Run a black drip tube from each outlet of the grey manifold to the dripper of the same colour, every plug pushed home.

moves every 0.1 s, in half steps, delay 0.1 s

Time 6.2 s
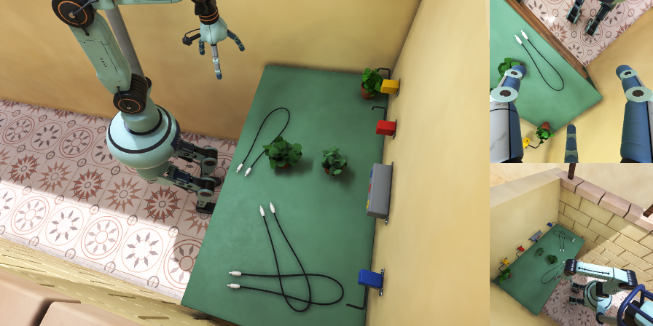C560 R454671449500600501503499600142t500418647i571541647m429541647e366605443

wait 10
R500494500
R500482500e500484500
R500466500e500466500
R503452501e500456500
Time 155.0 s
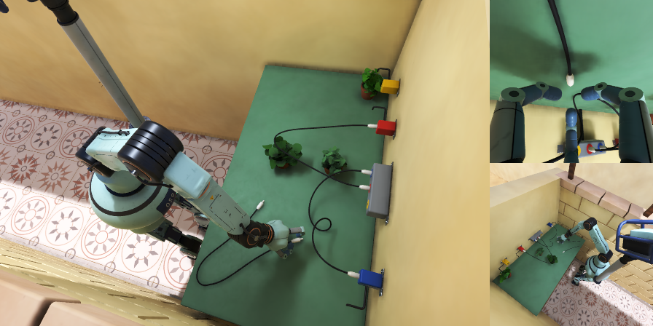C560 R505751311554583512522472594033t500476632i521512632m479512632e434623326

R516534499
R511528502
R507522503
R503518501
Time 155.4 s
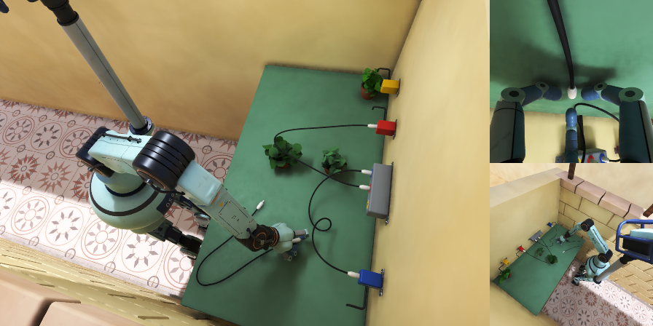C560 R507757311555583512521472594033t500476632i521512632m479512632e436628325

R501510497500500500500
Rt500499501
R500508500
hold
Rt500498502i501499501
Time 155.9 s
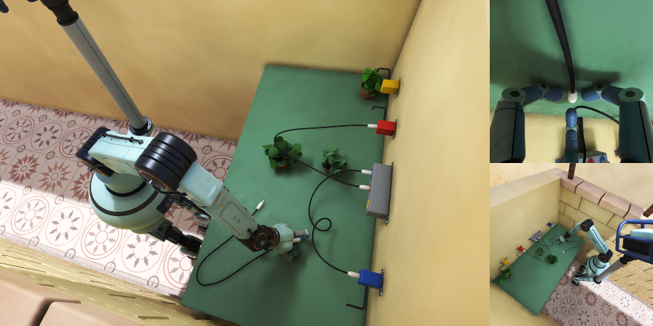C560 R508758311555583512521473594032t500477632i520513632m479512632e437629325

hold
Rt500497502
hold
Rt500504501i497497501m504498500
hold
R498508501t500505500i496497500m504498500
R497510502t500504500i496497500m504498500
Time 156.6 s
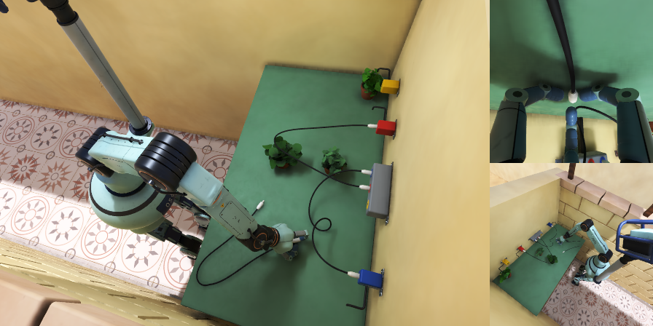C560 R507758311555583511521473594025t500480633i518511633m482511632e437629325

R499512503t500504500i496497500m504498500
R499514503t500504500i496497500m504498500
R499514503t500504500i496497500m504497500
Rt500504500i496497500m504497500
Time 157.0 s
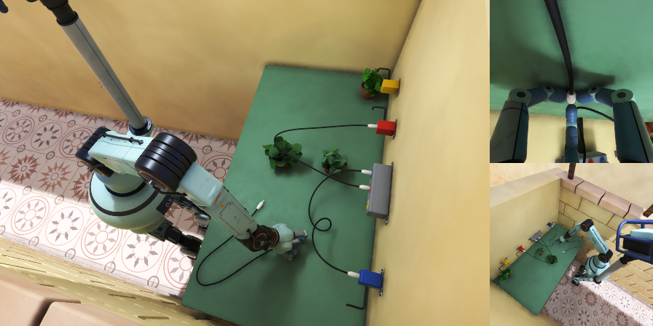C560 R507759311555583511521473594016t500484633i513509633m486509633e437629325

Rt500500499i499498498m502499498
Rt500502498i497496497m505497496
hold
R501504502i498497498
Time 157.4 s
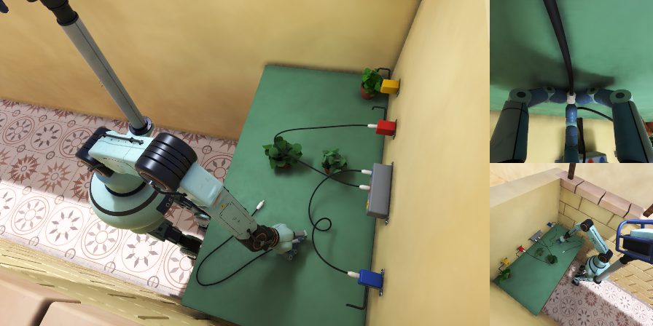C560 R507759311555583512521473594014t500485631i511508632m486508633e437630325

R501496502
R501488502
R500482500t500501500m503499498
R499474498i498498499m502499498
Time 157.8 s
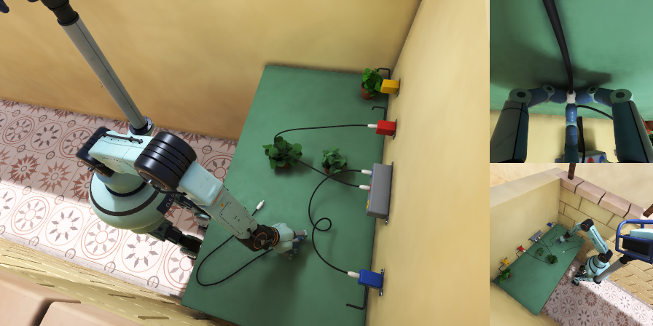C560 R507757311555583512521472594014t500485632i512507632m487507632e436628325

R500470500
R500480500
Rm501500499
hold
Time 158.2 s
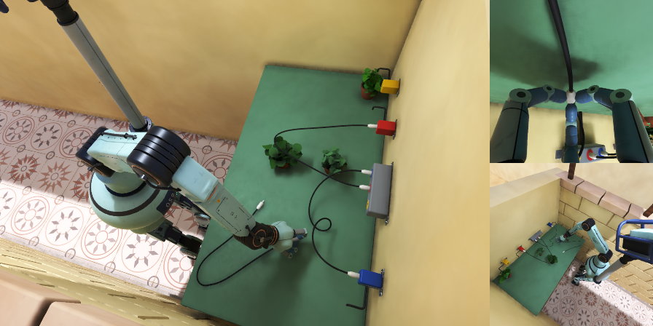C560 R507753311555583512521472594014t500484632i512507632m488507631e435625326

hold
hold
R498514501
R500528500
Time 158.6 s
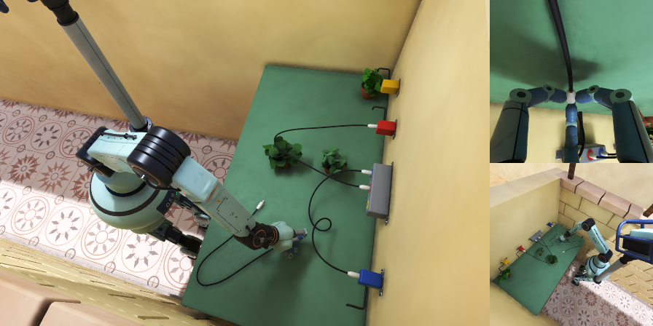C560 R507754311555583512521472594014t500484632i512507632m488507631e435626326

R500532500
R500526500
R500514500
hold
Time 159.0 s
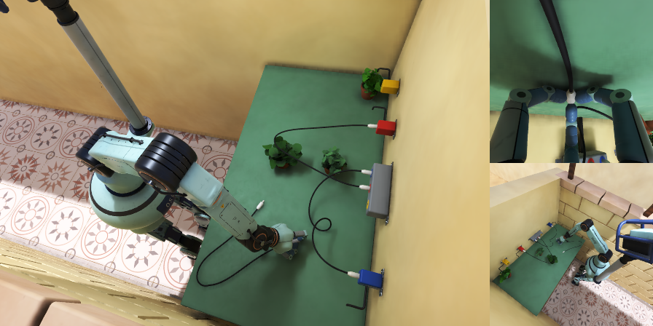C560 R507759311555583512521472594013t500485632i512508632m487507632e437629325

Rt500501499i498498498m502499499
R500504500i497498498
Ri498498498
Ri499499500m501500500
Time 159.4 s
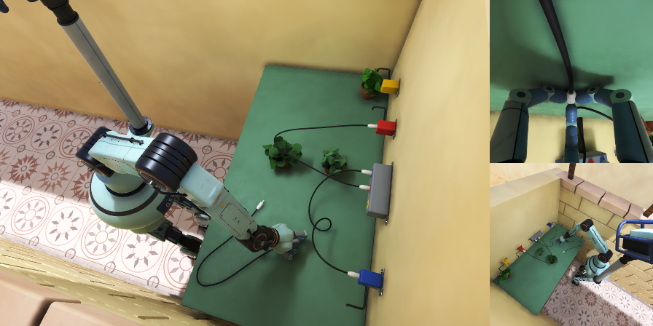C560 R507759311555583512521472594013t500485631i512508632m487508632e437630325

Rt500499500i501500500m499501500
Rt500496500i503501500m497502500
Rt500494501i505502500m495503500
Rt500490502i510505500m493504500
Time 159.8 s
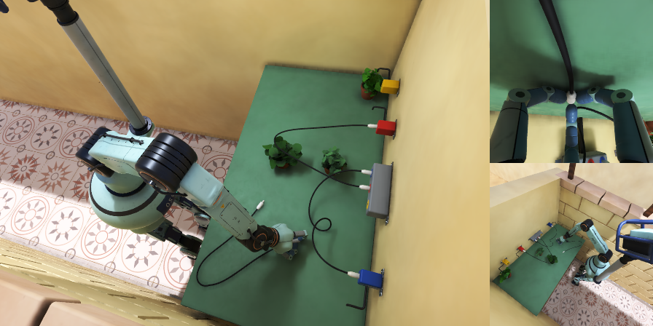C560 R507759311555583512521472594016t500484631i513509632m486509632e437630325

Rt500489503i511505501m494503501
Rt500490503i510504501
Rt500492502i507502501
Rt500493502
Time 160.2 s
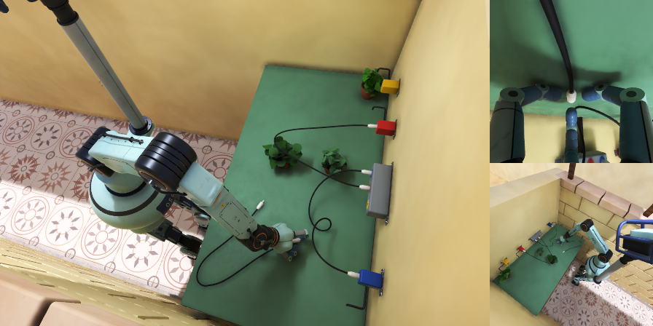C560 R507758311555583512521473594034t500476632i522514631m479512632e437629325

Ri504500502
R499504498
R499502498t500498502i501499502
R495506496t500503500i498499500m503498499
R492510496t500508498i493496497m508495496
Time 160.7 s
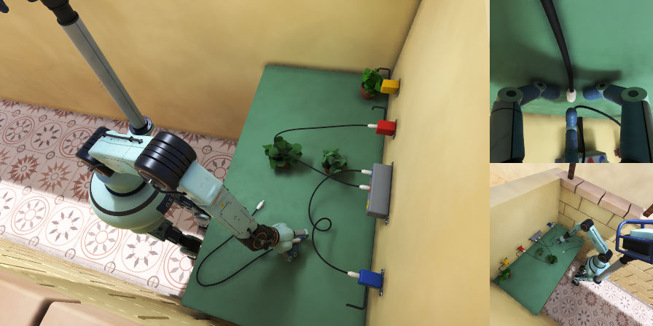C560 R507758311555583512521473594036t500473632i523514632m479512633e437629325

R493510497501502502500t500510495i489493493m512493492
R496510501t500507497i492495495m508496495
Rt500495503i504502503m493504504
Rt500491505
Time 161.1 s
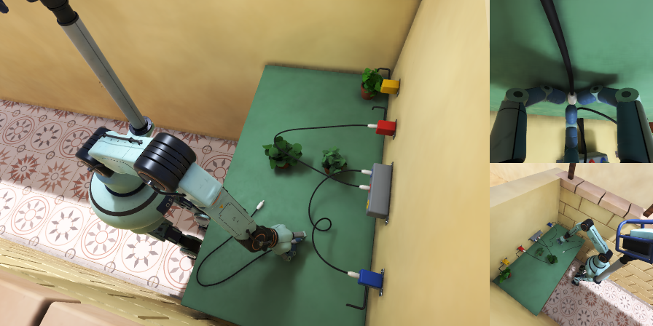C560 R506759310554583511522473594014t500483628i514508627m489506626e437629325

Rt500490506
Rt500491504i505502503
Rt500492503
Rt500492503i504502502
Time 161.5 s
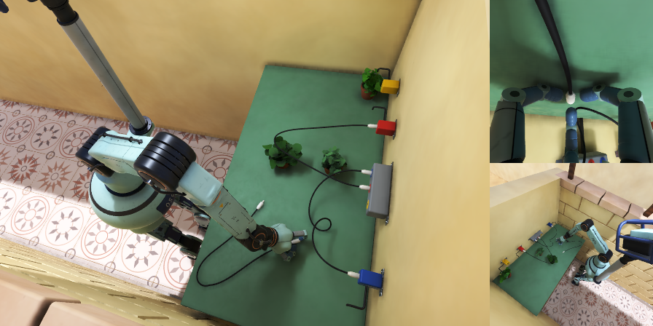C560 R506759311554583511522473594029t500478632i519512632m480512633e437629325

Rt500503503i498498502m504498500
R502508499t500505501i497498501
R504508499t500505500i496497500m504497500
R506510501t500504500i496496500m504497500
R504512502t500504500i496497500m504497500
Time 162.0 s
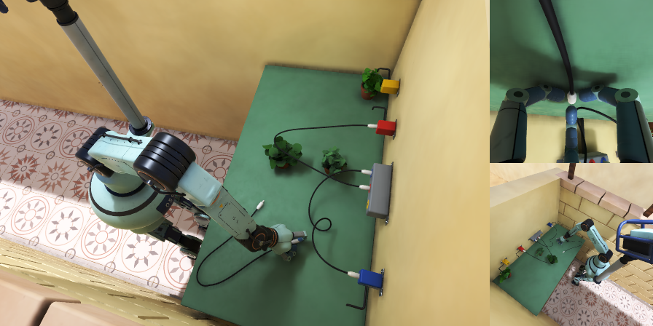C560 R506759310554583511522473594022t500481632i516510633m483509633e437629325

R503514501i496497500m505498500
R501516502t500504500i496497500m501500500
Rt500501500i500499500
Rt500501499i498498498m504499498
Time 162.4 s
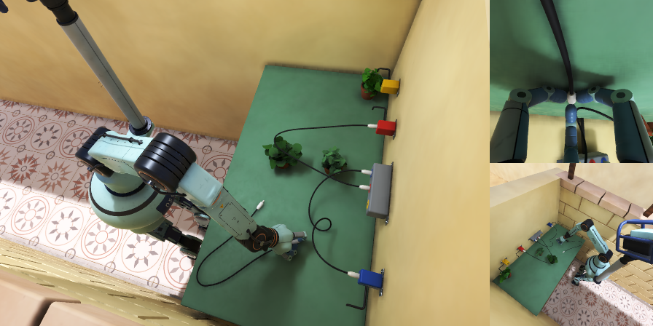C560 R507759310554583511522473594015t500485633i512508633m485508633e437629325

Rt500502498i496496496m506497497
R501512502
R501506502i497497498
R501498502m504498499
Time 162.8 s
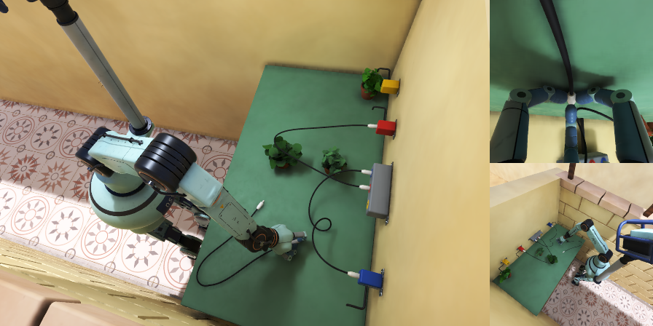C560 R507759310554583511522473594014t500485631i512508632m486507631e437630325

R501490502
R501482502i497497498m501500501
R500474500t500501500i498497499m498501502
R500470500
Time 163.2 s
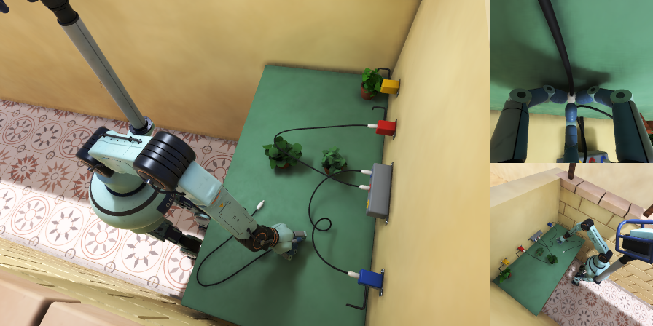C560 R507756310554583512522473594012t500485632i512508632m489506631e436627326

R500482500t500501499i498497498
R500494500i499497498
Rt500501499m501500499
Ri499498499
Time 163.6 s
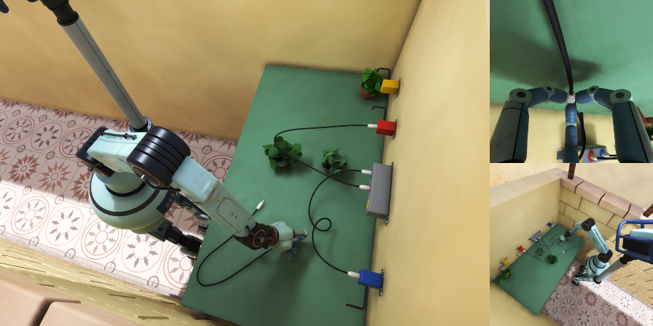C560 R507753310554583512522472594013t500484632i512508632m487507632e435625326

hold
hold
R492482503499502498500
R485460506
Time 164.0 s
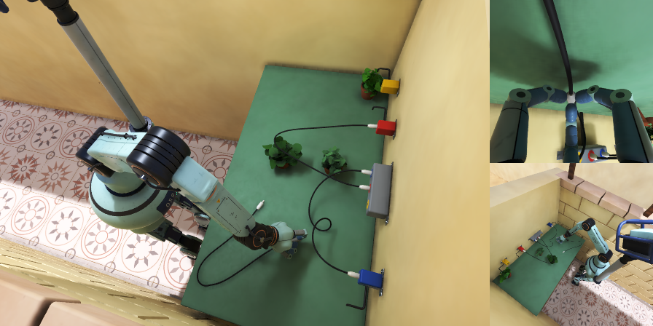C560 R507753310554583512522472594013t500484632i512508632m488507631e435625326

R475434510498506497500
R469420512497508495500
R471412515494510492500t500502499i498498498m502499499
R475408517493510490500i497498498
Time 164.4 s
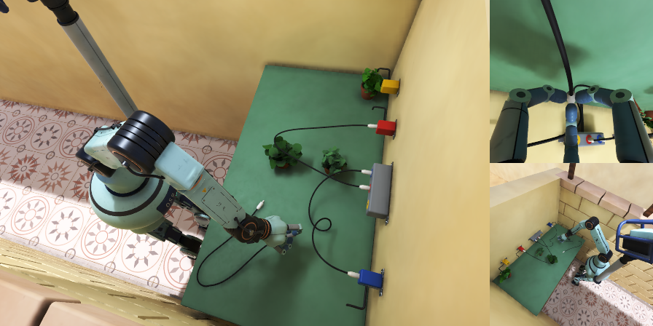C560 R502740312557582508525474593013t500484632i512508632m488507631e428613330

R482410520493512490500t500503499i496497498m503498499
R489408520492514488500i496497497
R500412522494516487500t500504498i495496497
R511418524494518487500i496497497m501499500
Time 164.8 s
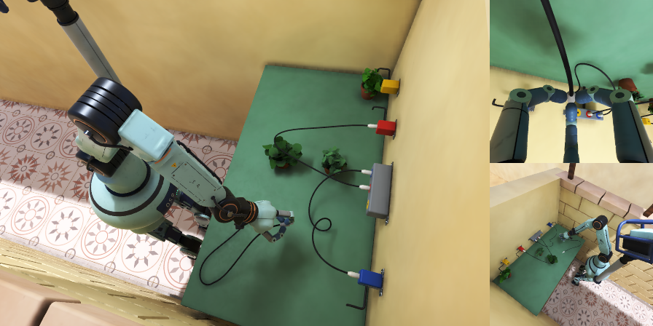C560 R499719315564577498532476592011t500485632i512508633m490506630e415599340

R526434523495518489500t500503498m500500501
R538450520499518491500
R550470516503518493500
R559488515505518497500i497496497
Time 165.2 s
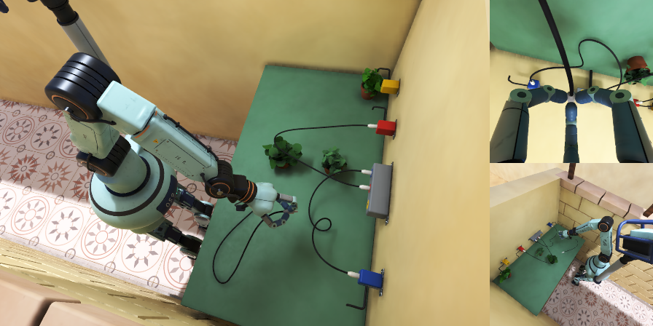C560 R504704320569571486542476588011t500485632i512508633m490505631e408592348

R572508513510516500500
R580524510515516504500
R581542505517514507500
R578552504516512509500i496496497m501499499
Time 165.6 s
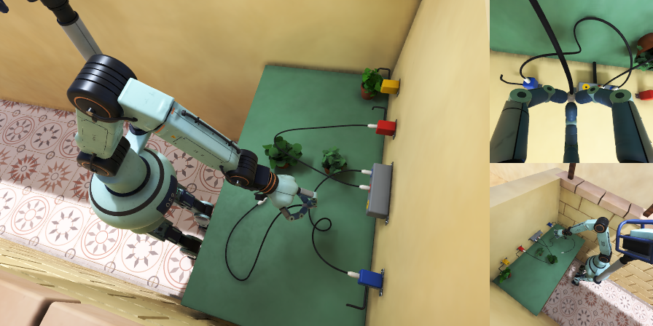C560 R520707323566574483554470578011t500485632i512508633m490505631e421601349

R573560500513508508500t500504498i496495496
R567564498509506506500i495495496m502499499
R557562497507504503500t500504497
R545552498
